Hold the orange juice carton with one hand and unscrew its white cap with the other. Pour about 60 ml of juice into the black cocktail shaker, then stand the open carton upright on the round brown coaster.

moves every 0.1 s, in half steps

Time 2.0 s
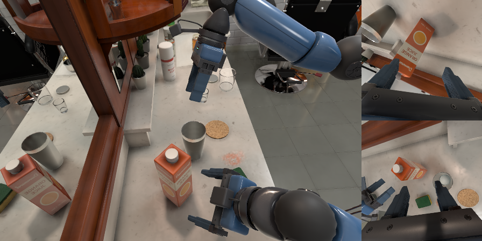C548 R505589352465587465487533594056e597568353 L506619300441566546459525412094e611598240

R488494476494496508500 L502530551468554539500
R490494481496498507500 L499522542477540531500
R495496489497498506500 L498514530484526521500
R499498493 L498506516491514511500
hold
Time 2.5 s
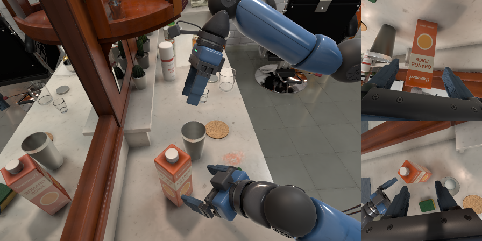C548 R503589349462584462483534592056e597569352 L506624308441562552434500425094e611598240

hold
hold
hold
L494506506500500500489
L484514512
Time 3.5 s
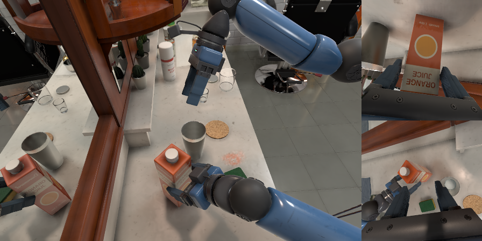C548 R503589349462584462483534592056e597569352 L495635318441562552434500425083e599595248

L477524522
L488514511
L494506506
hold
hold
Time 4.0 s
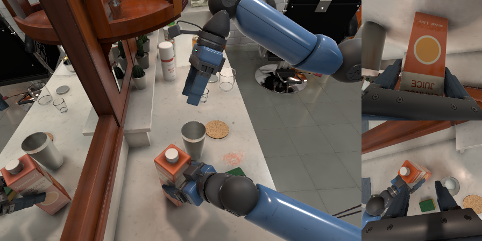C548 R503589349462584462483534592056e597569352 L491639321441562552434500425083e594593251

L500500500
hold
L500500500500500500496
hold
hold
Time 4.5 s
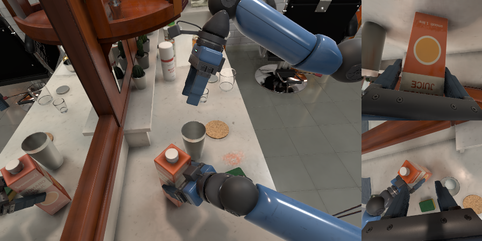C548 R503589349462584462483535592056e597569352 L491639321441562552434500425079e594593251

hold
L501498499500500500496
hold
L500500500500500500496
hold
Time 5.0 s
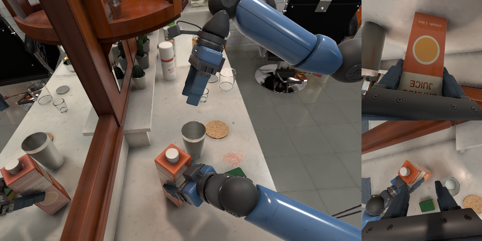C548 R503589349462584462483534592056e597569352 L491639321441562552434500425073e594593251

L501500501500500500496
hold
hold
hold
L500496503
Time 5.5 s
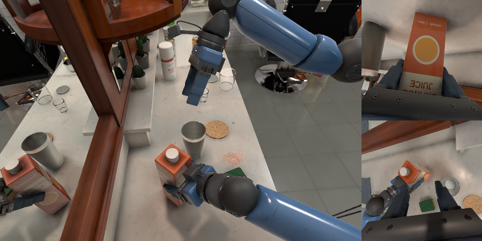C548 R503589349462584462483534592056e597569352 L491639321441562552434500425073e594593251

L500492503
L501488501
L500476500
L499468499
L500462500503500503506
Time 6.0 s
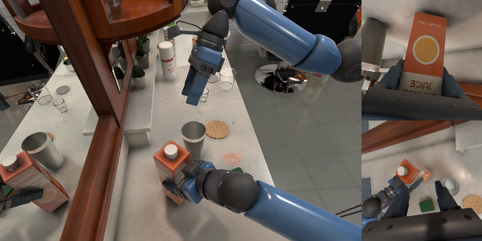C548 R503589349462584462483535592056e597569352 L491635321442562552434500425073e594593251

L503462497
R503498500 L503466497
L501476499
L501488501
hold
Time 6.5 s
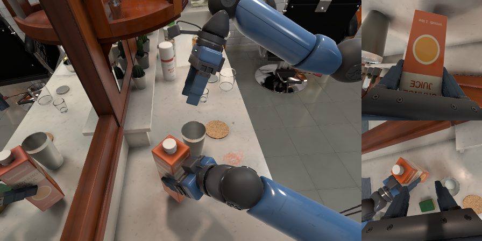C548 R503589349462584462483535592056e597569352 L491629321441562552434500425072e595594250

hold
hold
hold
hold
hold
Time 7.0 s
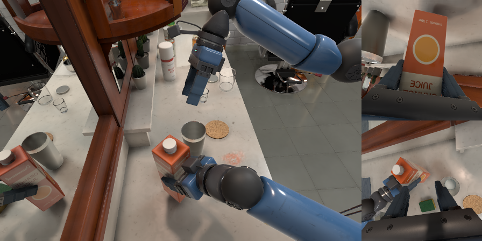C548 R503589349462584462483535592056e597569352 L491629321441562552434500425072e595594250

L501494499
hold
L503494500
hold
hold
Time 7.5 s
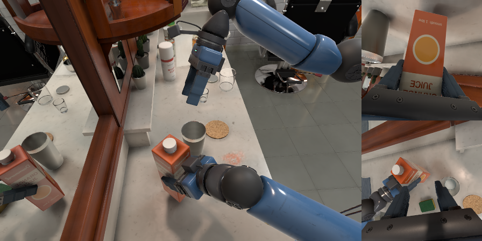C548 R503589349462584462483535592056e597569352 L491629321441562552434500425072e595594250

hold
L501496499499500504500
L501494501497502506500
L500494506493502510500
L497492508488502514500
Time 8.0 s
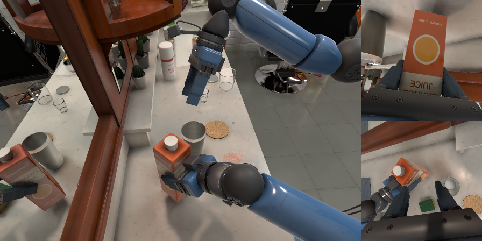C548 R503589349462584462483535592056e597569352 L490629322438561550433493426072e595594251

L496492513486502517500
L493490515481502521500
L491490517477504525500
L493490518475504526500
L494492517476502524500
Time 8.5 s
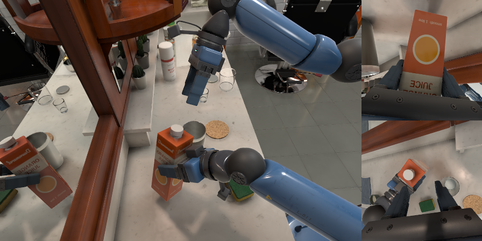C548 R503589349462584462483535592056e597569352 L488627326427556540436464432072e595593254

L493490515478502521500
R504494496 L496490513481502518500
R506492494501498501500 L498492510484502512500
R504490493 L500494506489500508500
R504490493501498501500 L500494503494500506500
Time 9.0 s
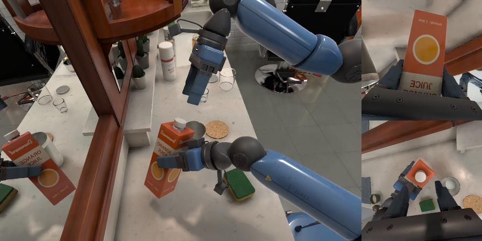C548 R503587348462584462482534592056e597569352 L486627329421552532440447440072e593591258

hold
R504498499 L500494500500500503500
hold
hold
L504496499499500501500
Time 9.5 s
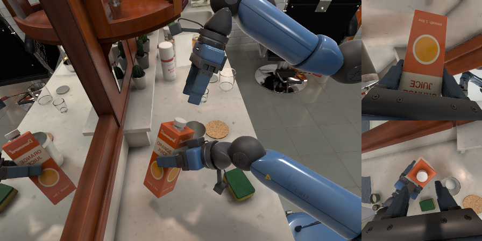C548 R504587348462584462482533592056e597569352 L486626330421552532441446440072e593591259

hold
L501496499
R504496499
hold
hold
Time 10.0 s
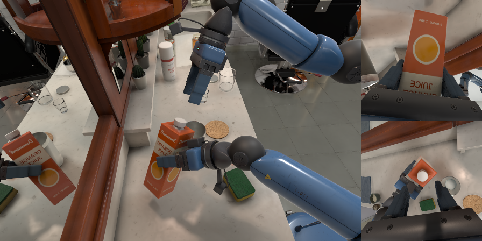C548 R504587348462584462482533592056e597569352 L486626329421552532441446440072e593591259

hold
R497506497499500499500
R493516493
R485530487497500497500
R479542481497500497500
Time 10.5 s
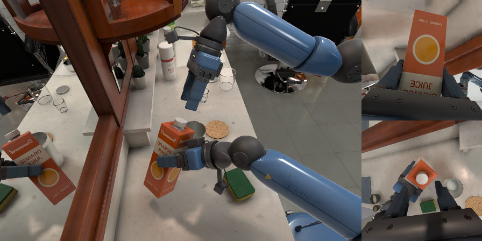C548 R501592346464584460482535592056e596569351 L486626329421552532441446440072e593591259

R476548478497500497500
R476548478
R483538483
R493524487500500500500
R497512491
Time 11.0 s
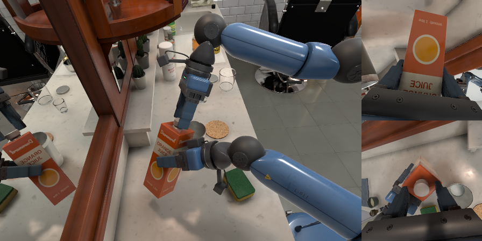C548 R496603341465584459483537591056e594567349 L486626329421552532441446440072e593591259

R499506496
hold
hold
hold
R501498499500500500460
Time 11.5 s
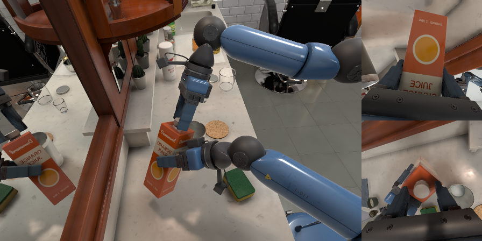C548 R496603341465584459483537591056e594567349 L486626329421552532441446440072e593591259

R501498499500500500460
R501496499500500500460
R503496500500500500460
R503498500500500500461
hold
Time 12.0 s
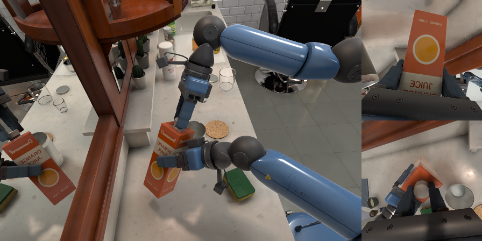C548 R496603341465584459483537591031e594566349 L486626329421552532441446440072e593591259

hold
hold
hold
hold
R501498499506490506500
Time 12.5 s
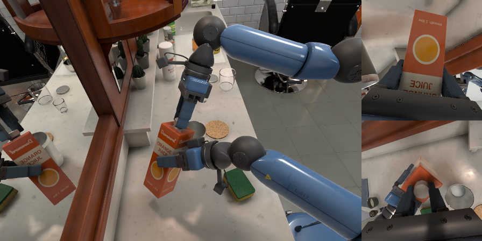C548 R496603341465584459483537591031e594567349 L486626329421552532441446440072e593591259

R501498499510476513500
R503498500517458520500
R503498500525442529500
R503498500532426536500
R501498499536414540500
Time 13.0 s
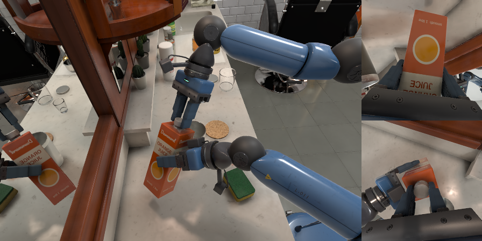C548 R496603341465584460439512578031e594567349 L486626329421552532441446440072e593591259

R501498499537410545500
R501498499537410545500
R503498500537408545500
R503498500539408543500
R503498500539408543500
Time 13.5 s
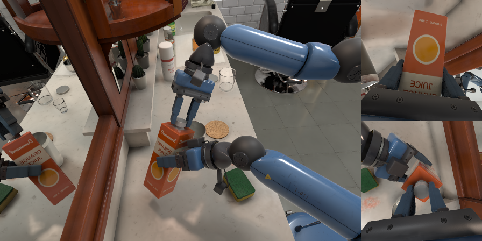C548 R496603341465584460410458491031e594567349 L486627329421552532441446440072e593591259

R501498499537408545500
R501498499537410545500
R503498500539410543500
R503498500539408543500
R501498499539408543500
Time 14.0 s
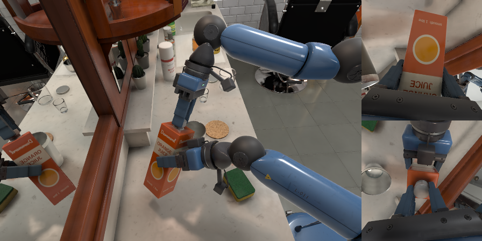C548 R496603341464584459465448422031e594567349 L486627329421552532441446440072e593591259

R501498499539410543500
R503498500539408543500
R503498500539408543500
R503498500539410543500
R503498500539410543500
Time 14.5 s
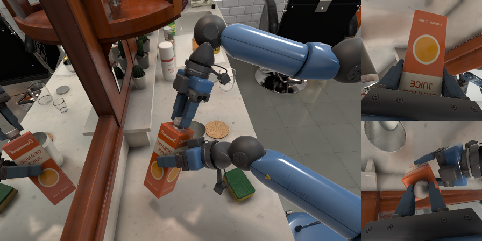C548 R496602341464584459562489423031e594567349 L486626329421552532441446440072e593591259

R503498500539408543500
R503498500539408543500
R503498500539408543500
R501498499539410543500
R501498499539410543500
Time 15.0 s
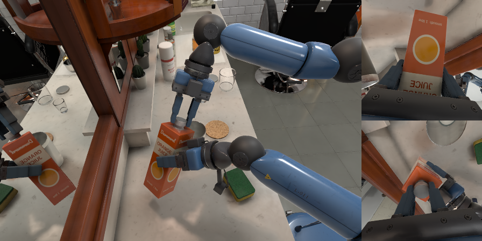C548 R496602341465584459592539501031e594566349 L486627329421552532441446440072e593591259

R503498500539408546500
R503498500537410545500
R501498499532426536500
R501498499525442529500
R503496500515462519500
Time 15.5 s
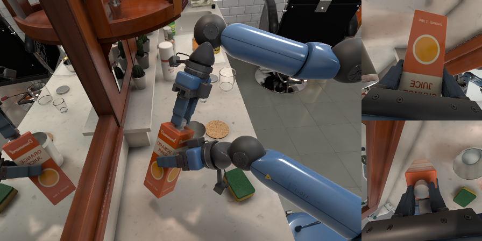C548 R496602341465584459550554568031e594567349 L486626329421552532441446440072e593591259

R504494501508480509500
R504490504504492504500
R504490504
R504494501
hold
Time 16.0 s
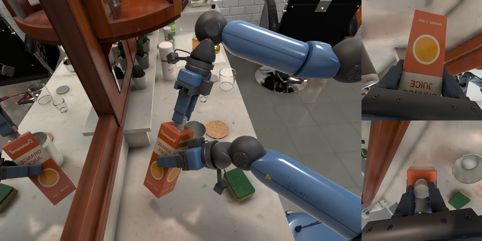C548 R497601342465584460545553572031e594567349 L486626329421552532441446440072e593591259

hold
R504492501
R508482506
R515468516
R525462526501500499500
